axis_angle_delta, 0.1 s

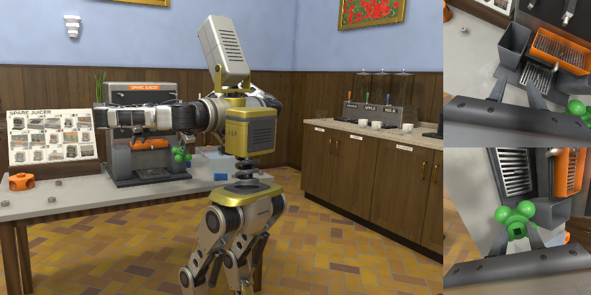R 490 -63 186, 54 -11 -83, 82 -14 55, 37. L 561 148 236, 64 0 -77, 0 -100 0, 40. Base. Camera -953 861 565, 76 -62 -21, -63 -78 2

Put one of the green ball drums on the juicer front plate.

right position: 1.2 1.7 2.6; rotation: -0.18 -0.98 -0.03 15.5; gripper: 2.7
left position: 0.0 0.0 0.0
base: 0.0 0.0 0.0
